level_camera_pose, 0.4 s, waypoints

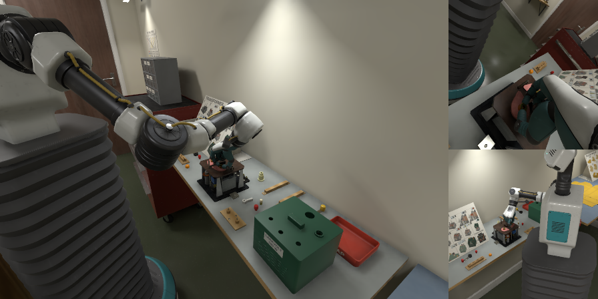R -22 424 696, -3 100 4, -80 -5 60, 3, tips 18 33 106, 19 59 108, 6 45 63, -10 43 56, -22 42 51. Base. Camera 1333, -1 44 90, 100 3 0
R495606424497600504420495560003t500500500i500500500m500500500r500500500l500500500 B500500500

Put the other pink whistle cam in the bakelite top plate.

R494608424497600504421495561001t501508496i502490494r500499500l501499500
